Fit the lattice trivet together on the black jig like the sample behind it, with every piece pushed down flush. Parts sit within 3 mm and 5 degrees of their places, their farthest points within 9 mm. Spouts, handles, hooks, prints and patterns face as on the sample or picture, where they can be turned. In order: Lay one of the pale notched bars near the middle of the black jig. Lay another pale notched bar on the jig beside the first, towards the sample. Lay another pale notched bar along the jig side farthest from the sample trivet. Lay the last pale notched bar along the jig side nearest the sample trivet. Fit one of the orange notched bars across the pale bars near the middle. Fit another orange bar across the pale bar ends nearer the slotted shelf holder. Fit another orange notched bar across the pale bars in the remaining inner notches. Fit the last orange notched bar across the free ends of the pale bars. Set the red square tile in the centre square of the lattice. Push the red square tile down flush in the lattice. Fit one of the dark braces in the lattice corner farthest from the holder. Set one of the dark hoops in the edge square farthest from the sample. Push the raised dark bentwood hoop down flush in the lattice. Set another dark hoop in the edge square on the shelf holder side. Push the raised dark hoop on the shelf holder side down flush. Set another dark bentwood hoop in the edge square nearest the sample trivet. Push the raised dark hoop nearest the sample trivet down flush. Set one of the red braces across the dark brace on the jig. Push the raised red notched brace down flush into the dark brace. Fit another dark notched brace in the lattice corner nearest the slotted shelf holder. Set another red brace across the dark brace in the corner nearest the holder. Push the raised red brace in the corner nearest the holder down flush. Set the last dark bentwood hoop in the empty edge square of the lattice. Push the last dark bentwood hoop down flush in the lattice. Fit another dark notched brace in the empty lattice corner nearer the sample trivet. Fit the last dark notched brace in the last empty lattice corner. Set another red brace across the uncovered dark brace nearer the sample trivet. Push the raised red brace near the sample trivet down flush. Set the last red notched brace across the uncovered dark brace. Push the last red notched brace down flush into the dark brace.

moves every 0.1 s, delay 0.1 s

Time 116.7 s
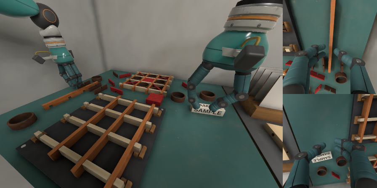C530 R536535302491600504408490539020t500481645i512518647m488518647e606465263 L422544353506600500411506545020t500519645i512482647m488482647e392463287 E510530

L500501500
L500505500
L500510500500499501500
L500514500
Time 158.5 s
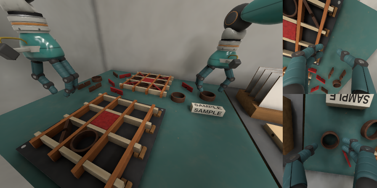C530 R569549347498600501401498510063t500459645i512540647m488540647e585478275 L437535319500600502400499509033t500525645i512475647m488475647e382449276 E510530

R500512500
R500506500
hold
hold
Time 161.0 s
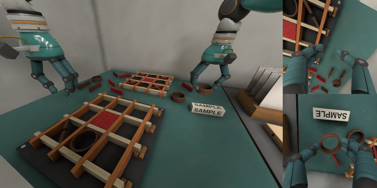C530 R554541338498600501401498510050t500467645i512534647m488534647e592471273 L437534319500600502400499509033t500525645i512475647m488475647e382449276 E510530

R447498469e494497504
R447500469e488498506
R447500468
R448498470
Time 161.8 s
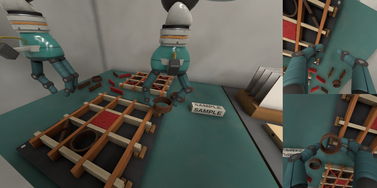C530 R508541309498600500401498510050t500467645i512534647m488534647e575470279 L437534319499600502400499509033t500525645i512475647m488475647e382449276 E510530

R452502472e466502507
R464505478
R478508486
R490507494
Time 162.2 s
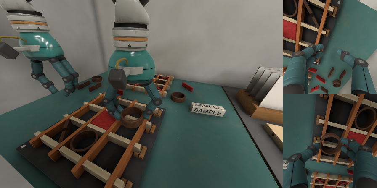C530 R490542298498600500401498510050t500467645i512534647m488534647e563472281 L437534319500600502400499509033t500525645i512475647m488475647e382449276 E510530

hold
R500500500500500501500
hold
hold
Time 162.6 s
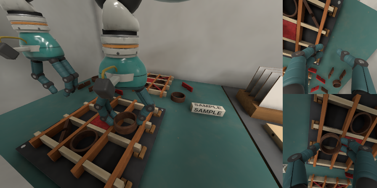C530 R488544297497600500401497510050t500467645i512534647m488534647e563472281 L437534319500600502400499509033t500525645i512475647m488475647e382449276 E510530

R501500501
R501501501
R502502501
R501504500
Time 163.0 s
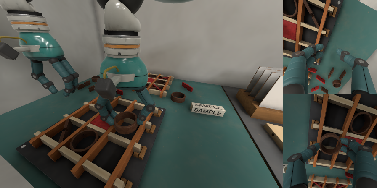C530 R489544297497600500401497510050t500467645i512534647m488534647e563473281 L437534319500600502400499509033t500525645i512475647m488475647e382449276 E510530

R500505500
R500505500
R500505500
R500505500
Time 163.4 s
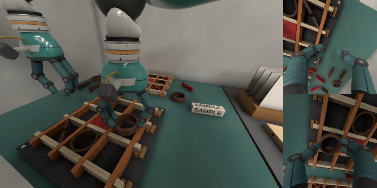C530 R489546297497600500401497510050t500467645i512534647m488534647e563474281 L437534319500600502400499509033t500525645i512475647m488475647e382449276 E510530

R500505500
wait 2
Rt500527491i500477494m500477494
Rt500509498i500492499m500492499
Rt500499500i500501500m500501500
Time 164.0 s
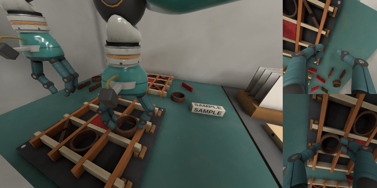C530 R489547297497600500401497510051t500466645i512535647m488534647e563475281 L437534319500600502400499509033t500525645i512475647m488475647e382449276 E510530

Rt500498500i500502500m500502500
Rt500497500i500503500m500503500
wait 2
Rt500498500
R500499500
R500496500t500498501
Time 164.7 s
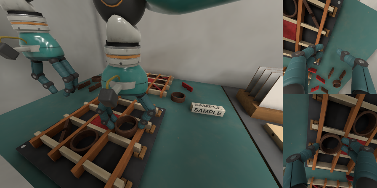C530 R489547297497600500401497510057t500464644i512538647m488538647e563475281 L437534319500600502400499509033t500525645i512475647m488475647e382449276 E510530

R500492500
R499490500500500498500
R498491500500500497500
R498494500
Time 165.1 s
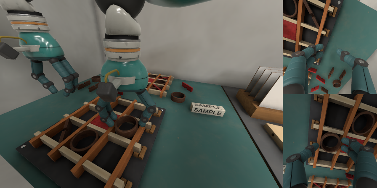C530 R488544297499600500400499510059t500462645i512538647m488538647e561472281 L437534319500600502400499509033t500525645i512475647m488475647e382449276 E510530

hold
Rt500499500
hold
Rt500504500i500496500m500496500
Rt500512500i500488500m500488500
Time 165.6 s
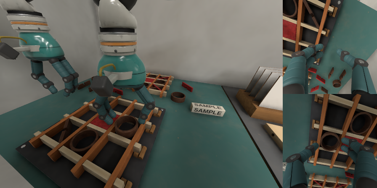C530 R488543297499600500400499510058t500462645i512538647m488537647e561472281 L437534319500600502400499509033t500525645i512475647m488475647e382449276 E510530

Ri500488500m500488500
Rt500503499i500497499m500497499
Rt500515496i500488497m500488497
Rt500504499i500497499m500497499
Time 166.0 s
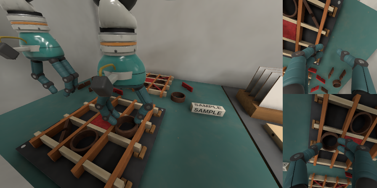C530 R488543297499600500400499510038t500473644i512528646m488527646e561472281 L437534319500600502400499509033t500525645i512475647m488475647e382449276 E510530

Rt500514497i500488498m500488498
Rt500496502i500501501m500501501
hold
Rm500505502
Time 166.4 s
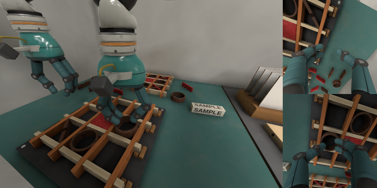C530 R488543297499600500400499510027t500478644i512522646m488522646e561472281 L437534319500600502400499509033t500525645i512475647m488475647e382449276 E510530

R500501500
R500502500
R500504500
R500505500
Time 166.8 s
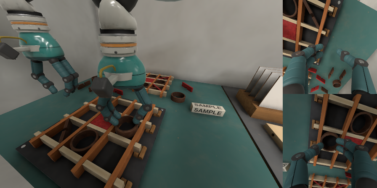C530 R488544297499600500400499510032t500475645i512524646m488525647e561472281 L437534319500600502400499509033t500525645i512475647m488475647e382449276 E510530

R500506500
R500506500
R500506499
R500505500
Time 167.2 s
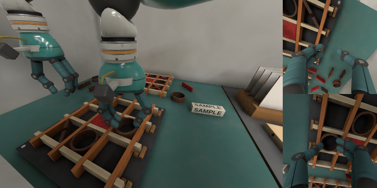C530 R488546297499600500400499510033t500474645i512524646m488525647e561474281 L437534319500600502400499509033t500525645i512475647m488475647e382449276 E510530

R500505500
R500505500
R500505500
R501505500m500501500
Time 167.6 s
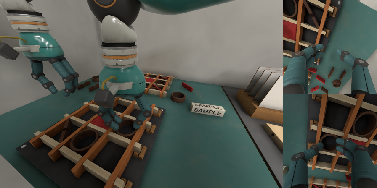C530 R488547297499600501400499510033t500474645i512524646m488524646e561475281 L437534319500600502400499509033t500525645i512475647m488475647e382449276 E510530

hold
R501505500i500501501
hold
R501505500500500499500m500501501
hold
R501503500t500495500i500507501m500507501
R502492501t500485500i500518501m500518501
R504480503t500480500i500523500m500523500
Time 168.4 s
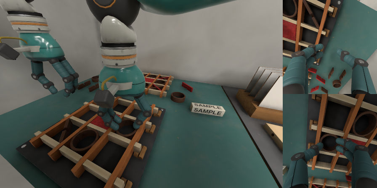C530 R488547297499600500400499510035t500473645i512526646m488526646e561474281 L437535319500600502400499509033t500525645i512475647m488475647e382449276 E510530

R516476516500497500500t500486500i500514500m500514500e513482499
R531483529500495500500t500496500i500504500m500504500
R541493538500494500500i500498500m500498500
R543500540499493500500t500502500
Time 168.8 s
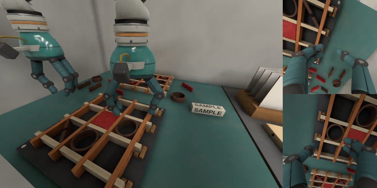C530 R497539306499600501400499505068t500457645i512543647m488542647e569469280 L437534319500600502400499509033t500525645i512475647m488475647e382449276 E510530

R544503541500493500500
R543503540500494500500i500499500
R543503540500494500500
R543504540500493500500
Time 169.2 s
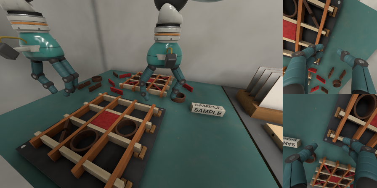C530 R516540324499600499400499495065t500458645i512541647m488541647e576471279 L437534319500600502400499509033t500525645i512475647m488475647e382449276 E510530

R542505540501493500500e501502500
R538506536501494500500
R528509527500495500500
R518511517500497500500
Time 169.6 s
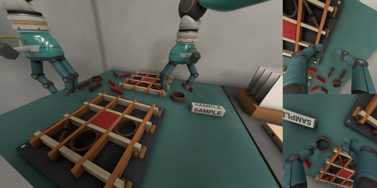C530 R533542341498600499401498486065t500458645i512541647m488541647e574473279 L437534319500600502400499509033t500525645i512475647m488475647e382449276 E510530

R508507508
hold
hold
hold
